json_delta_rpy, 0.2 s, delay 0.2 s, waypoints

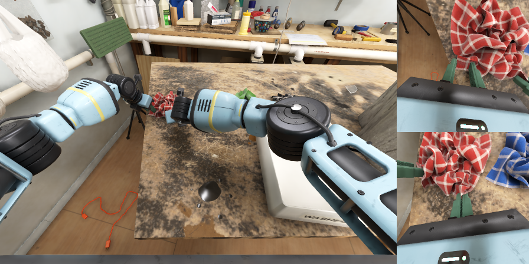R 695 93 26, 64 21 -74, 31 -95 0, 2. L 755 232 31, 46 -18 -87, -37 -93 0, 30. Base. Head 0 47. Camera 184 0 483, 68 0 -73, 0 -100 0

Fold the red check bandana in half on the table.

{"right": {"position": {"x": -0.1, "y": -0.7, "z": 0.2}, "rotation": {"roll": -0.4, "pitch": 0.0, "yaw": -0.2}, "grip": 0.00}, "left": {"position": {"x": -2.0, "y": -4.0, "z": -4.0}, "rotation": {"roll": 0.0, "pitch": -0.2, "yaw": -0.1}, "grip": 0.23}, "base": {"forward": -0.5, "left": 0.0, "turn_left": 0.0}, "head": {"pan": 0.0, "tilt": 0.1}}
